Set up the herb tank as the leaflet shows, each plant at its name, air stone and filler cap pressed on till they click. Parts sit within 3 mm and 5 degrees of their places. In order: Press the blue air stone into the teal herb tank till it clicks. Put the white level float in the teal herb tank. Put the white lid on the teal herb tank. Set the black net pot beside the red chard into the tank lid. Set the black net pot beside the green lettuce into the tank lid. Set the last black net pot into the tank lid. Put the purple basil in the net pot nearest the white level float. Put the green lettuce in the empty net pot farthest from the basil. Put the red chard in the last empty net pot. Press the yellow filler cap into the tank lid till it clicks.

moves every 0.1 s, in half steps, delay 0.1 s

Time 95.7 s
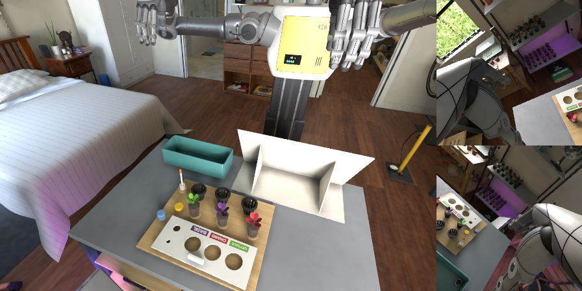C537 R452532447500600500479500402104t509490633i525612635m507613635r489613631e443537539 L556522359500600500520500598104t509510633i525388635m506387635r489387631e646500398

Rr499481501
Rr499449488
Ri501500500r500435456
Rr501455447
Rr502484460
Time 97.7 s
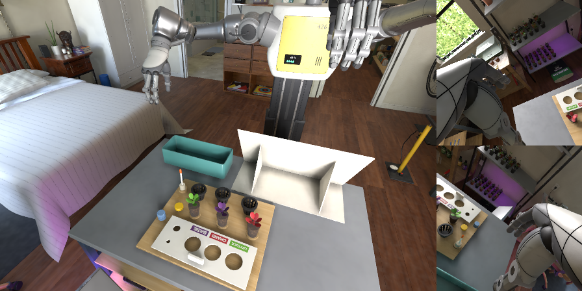C537 R452577429501600501465501406085t510500634i526601635m506603635r489543571e443547537 L556522360500600500520500598104t509510633i525388635m506387635r489387631e646500398

R502566413497510501500t501504500i500496500m500495500
R504560407497510501500t501504500i500496500m500495500
R504552403496510502500t501504500i500496500m500495500
R506546399496508502500t500503500i500498500m500499500
R506548399496508502500t500512500i500494500m500494499r500500498
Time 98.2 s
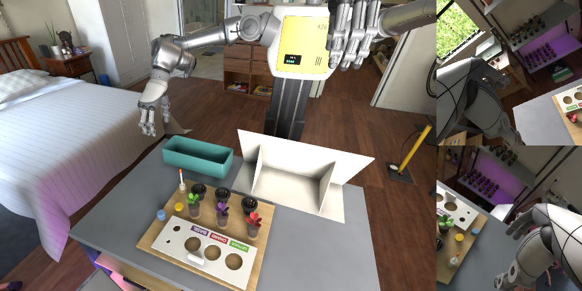C537 R452595405501600501458502409072t511506634i526594635m506595635r489544571e443559514 L555522360500600500520500598104t509510633i525388635m506387635r489387631e646500398

R507552402497510501500t500502500i500497500m500497500r500499500
R505560408497510501500t500502500i500495500m500495500
R504566414497510501500t500502500i500498500m500499500r500500501
R503576425496510502500t501513499i500494500m500495500r500501498
R502586434498510503500t500501500i500498500m500498500r500501500
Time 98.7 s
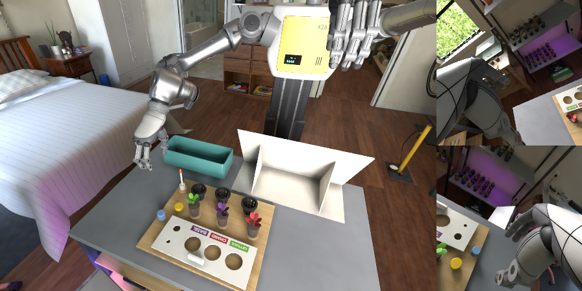C537 R453610380501600501450502413061t512512634i525588635m506589635r489543571e452574490 L556522360500600500520500598104t509510633i525388635m506387635r489387631e646500398

R503594448498510503500t500501500i500496500m500495500
R505600461496510502500t500501500i500495500m500495500
R503604476496510502500
R503602488497510501500t501504500i500496500m501496500e541542478
R502586497499508502500t500501500i500499500m501500500
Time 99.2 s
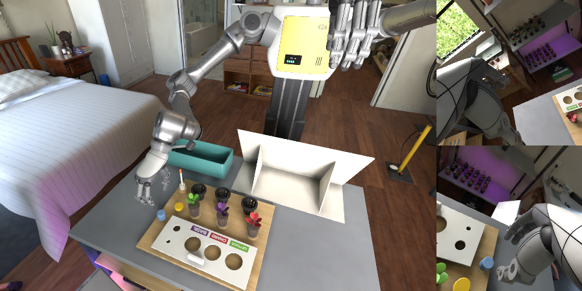C537 R453635367501600501443501418047t513519634i526581635m506583635r489544571e464587478 L556522360500600500520500598104t509510633i525388635m506387635r489387631e646500398

R502562501t500510499i500495499m500495499r500500498
R501532503t500501500i500499500m500498500r500499500
Rt500505500i500497500m500497500
Rt499497501i500502501m500501501
Ri500501500
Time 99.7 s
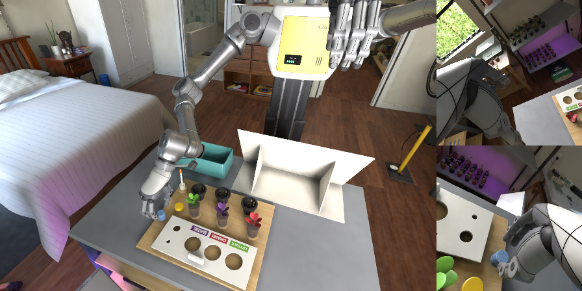C537 R453650367500600500441501420038t514524634i526578635m507579635r489543571e469592477 L556522360500600500520500598104t509510633i525388635m506387635r489387631e646500398

hold
Rt500499500
R502496504
R502494504
R502494504
hold
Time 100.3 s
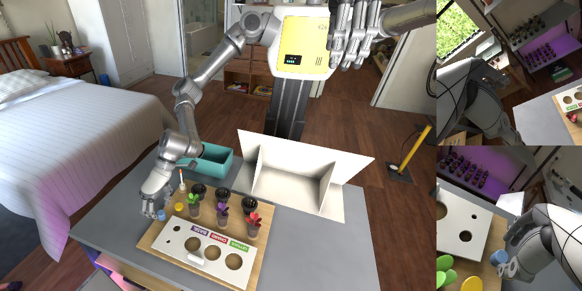C537 R453650367500600500440500420041t514522634i526579635m507579635r489543571e469592477 L556522360500600500520500598104t509510633i525388635m506387635r489387631e646500398

hold
R501512503m500499500
R500526504t500501500i500499500
R500530504
R503524502
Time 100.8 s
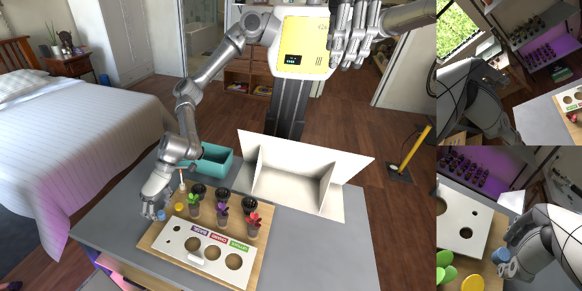C537 R453653367500600500440500420040t514523634i526578635m507579635r489543571e469593477 L556522360500600500520500598104t509510633i525388635m506387635r489387631e646500398

R503516502
hold
hold
Rt500502500i500499500m500498500
Rt501506500i500496500m500495500
Ri500496500m500495500
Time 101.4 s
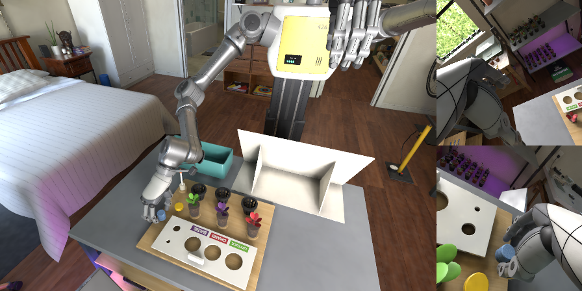C537 R453656367500600500440500420037t514524634i526577635m507577635r489543571e471594477 L556522360500600500520500598104t509510633i525388635m506387635r489387631e646500398

Rt501505500i500496500m500495500
Rt501505500i500496500m500495500
Rt501505500i500496500m500495500
Rt501504500i500496500m500495500
Rt500499499i500496500m500500499
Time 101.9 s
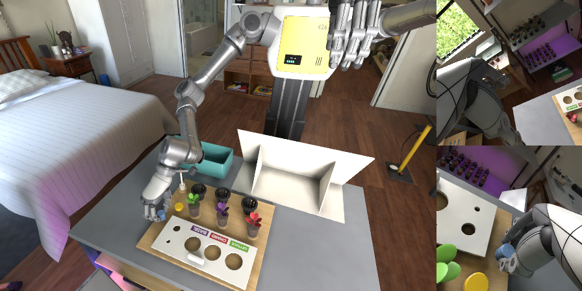C537 R453656367500600500440500420023t515531635i526571635m507570636r489543571e471594477 L556522360500600500520500598104t509510633i525388635m506387635r489387631e646500398

Rt500502499i500499500m500498499
Rt501514496i499496498m500493497r500501499
Rt503525493i499492497m499489496r500500497
Rt502523493i499491497r500500497
R503492502t502521493m499489496r500500497
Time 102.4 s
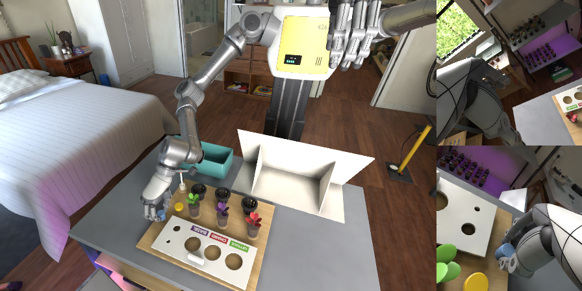C537 R453656367500600500440500420020t516533634i526569635m506569635r489543569e471594477 L556522360500600500520500598104t509510633i525388635m506387635r489387631e646500398

R502474504500502500500t502520493r500500497
R502450504t502520493r500500497
R507422509500508500500t502520494r500500497
R514404520500512500500t502522493i498490497m500488495r500501497e475474506
R524400538500514500500t502525492i498488497m500487495r500501497e471476518
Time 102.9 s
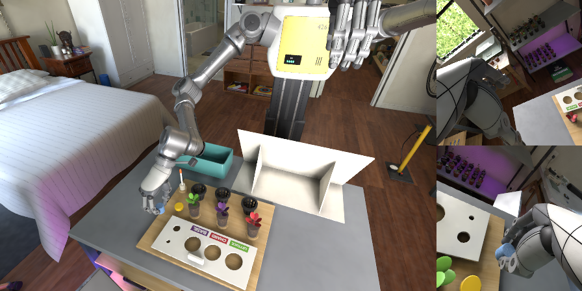C537 R453645368500600500437500422020t516533634i526569635m506569635r489543564e468592478 L556522360500600500520500598104t509510633i525388635m506387635r489387631e646500398

R535406555500514500500t502527490i498487496m500485494r500501497e475484527
R545424573500516500500t503529489i498486496r500501498e480496537
R551442586503516499500t502528489e485502542
R556464594503516499500t502528489r500502499e491512546
R559474597503516499500t502528489i498486495e499518546
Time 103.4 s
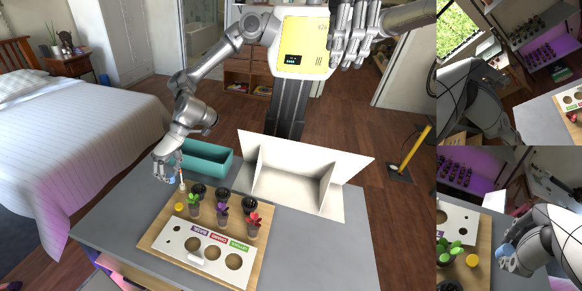C537 R463625385500600499427499431019t516534634i526569635m507569635r489545561e461589488 L556522360500600500520500598104t509510633i525388635m506387635r489387631e646500398

R561488601503516499500t502528489e503522546
R561494601503516499500t502528489
R562502599503516499500t502528489
R562508599504516498500t502528489
R560520598504514498500t502528489e520532544
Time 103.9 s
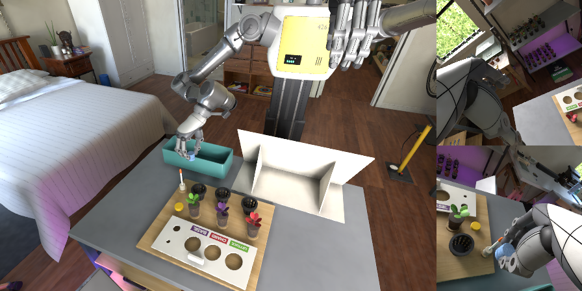C537 R478623411500600498418499443019t516534634i526569635m507569635r489547560e462596503 L556522360500600500520500598104t509510633i525388635m506387635r489387631e646500398

R557532596504514500500t502528489e523532548
R555548588504516500500t502528489e531538551
R549566578503516499500t502528489e537540552
R537584559503516499500t502528489e537538547
R525590540503514499500t502525491i497488496m499486495e536532537
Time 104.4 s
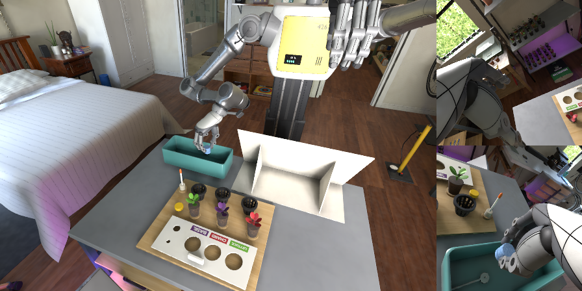C537 R491636433500600499411500454019t516534634i526569635m507569635r489547560e469605517 L556522360500600500520500598104t509510633i525388635m506387635r489387631e645500398

R516578521503510499500t501520493i498491497m499489496e528522523
R508556510500506500500t501521493i498490497e518514513
R503528502t501524491i498488496m500487494
R502508501t501523492i498489496m500488495
Rt501520494i499490497m500489496
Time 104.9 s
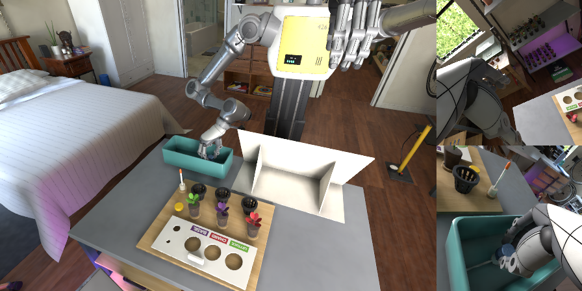C537 R494651436500600500408500460019t516534634i525569635m506569636r489547560e475610524 L556522360500600500520500598104t509510633i525388635m506387635r489387631e645500398

Rt501520493
R503498502t501520493
R502502504t501520493
R501506505t501520493
R501508505t500520493
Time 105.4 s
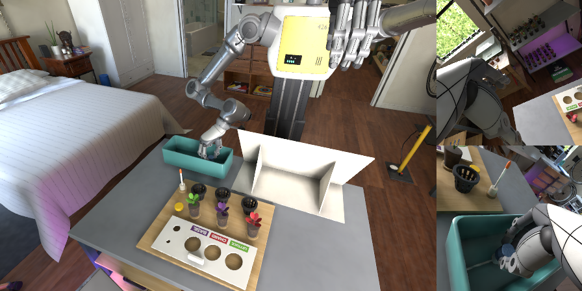C537 R494651437500600500408500460020t516533634i526569635m507569636r489547560e475610524 L556522360500600500520500598104t509510633i525388635m506387635r489387631e645500398

R502510504t500520493
R503510502t500520493
R503510502t500520493
R502510501t500520493
R501510503t500520493
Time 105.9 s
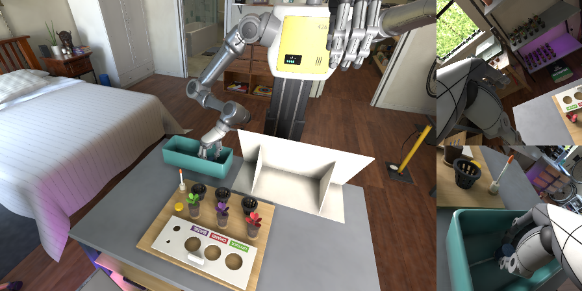C537 R494654437500600500408500460020t516533634i526569635m507569636r489547560e476611525 L556522360500600500520500598104t509510633i525388635m506387635r489387631e645500398

R501508503t500520493
R502508501t500520493i498490497
R503510502t500520494m500489495
R503512502t500522493m500489495
Rt501526491i498488496m500487495
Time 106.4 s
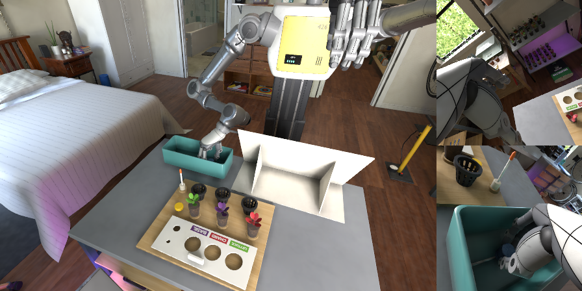C537 R494656437500600499408500460019t516533634i526569635m507569635r489547560e477611526 L556522360500600500520500598104t509510633i525388635m506387635r489387631e645500398

R502506504t502529489i498486495m499486494
R502502504t501529489
R501498503t501529489
R502496504t501529489
R502496504t501529489
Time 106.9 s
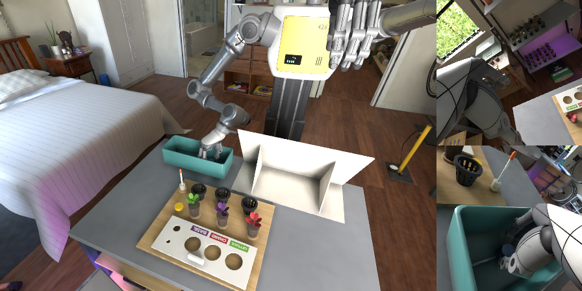C537 R494657437500600500408500460019t516533634i526568635m507569635r489547560e477611526 L556522360500600500520500598104t509510633i525388635m506387635r489387631e645500398

Rt501529489
Rt501529489
Rt501529489
Rt500516495i498492498m500492497
Rt500501500i500499500m500499500
Rt500499500i500501500m500501500
hold
Rt500500499
Rt500499500i500501500m500501500
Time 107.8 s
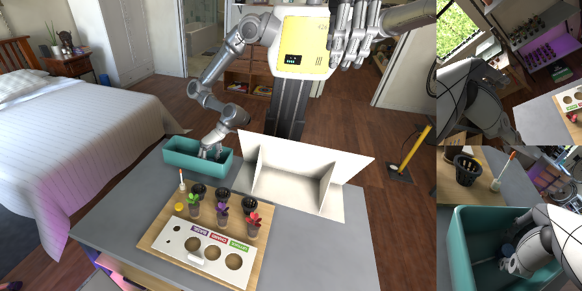C537 R494656437500600500408500460023t515531634i526571635m507571635r489547560e477611526 L556522360500600500520500598104t509510633i525388635m506387635r489387631e645500398

Rt499496500i500504500m500504500
Rt499493500i499507500m500507500r500498505
Rt499495500m500504500
Ri500502500r500499506
R502488501i500499500m500499500r500499506e493496491
R502466501r500499505e488492488
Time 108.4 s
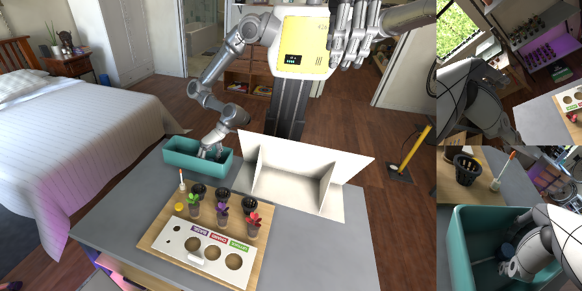C537 R494656437500600500408500460036t514525634i526577635m507577635r489545566e477611526 L556522360500600500520500598104t509510633i525388635m506387635r489387631e645500398

R499440497500496500500t500502500i500498500m500498500r500499504e482486483
R497414494500490500500t500504500i499500500e476480474
R490400482500488500500t501510498i499497499m500496498r500500499e468474463
R476396465500488500500t500501500i500498500m500498500r500499500e465468449
R464412446502486501500t500500501i501497501m500498501r500500501e463464441
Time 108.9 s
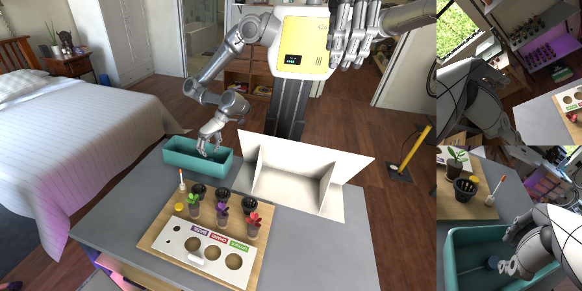C537 R492640435500600499410500456029t515529634i525575635m507574635r489544571e471607522 L556522360500600500520500598104t509510633i525388635m506387635r489387631e645500398

R453434430502486501500t500498501m500499501r500500501e464460439
R444458418500486500500t500501500i500499500e470462445
R439478411498488499500t501509498i499496499m500495499r500500498e475464448
R437492410497488501500t500501500i500498500m500499500r500500499
R439498411497488501500t500501500i500499500m500499500r500500501
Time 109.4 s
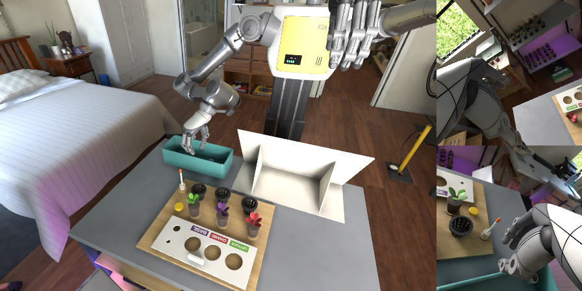C537 R479625416501600501416501445023t515532634i525571635m507571635r489543571e463597508 L556522360500600500520500598104t509510633i525388635m506387635r489387631e645500398

R447504425497488501500t500507499i500496499m500497499r500500499
R465516449497492501500t500500501i500498500m500499500r500500501
R482520475496496502500t500505499i500497499m500497499r500500499
R495512492t499496501i500500501m500501501r500500501
hold
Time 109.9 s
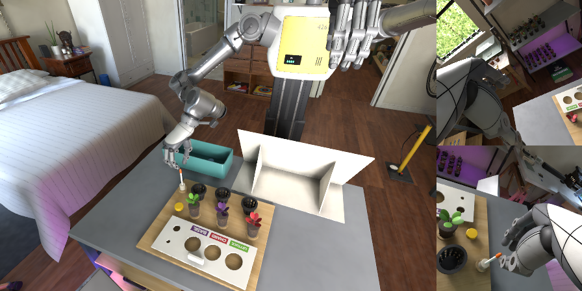C537 R467628399501600501421501438016t516536634i525568635m507568635r489543571e461593499 L556522360500600500520500598104t509510633i525388635m506387635r489387631e646500398

hold
hold
R502500501500500500500
hold
R502512501
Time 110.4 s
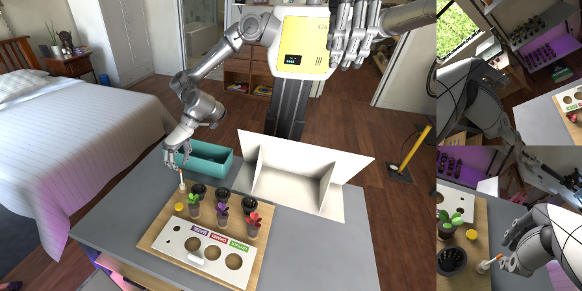C537 R467629399500600500421500438019t516533634i525568636m507568635r489543571e461594500 L556522360500600500520500598104t509510633i525388635m506387635r489387631e646500398

R501526503m500499500
R501532503e505506503
R503528502
R503516502t500501500
R503506502
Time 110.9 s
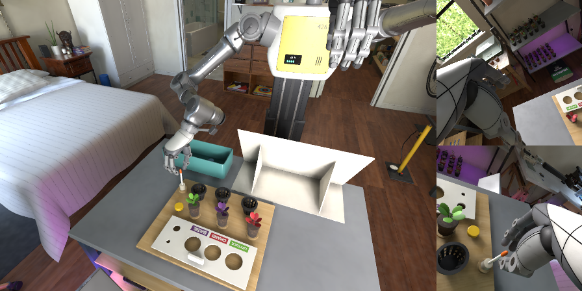C537 R467635399500600500421500438018t516533635i525568636m507567635r489543571e462595501 L556522360500600500520500598104t509510633i525388635m506387635r489387631e646500398

hold
Rt500502500i500497500m500498500
Rt501505500i500494500m500495500
Rt501505500i500494500m500495500
Rt501505500i500493500m500495500
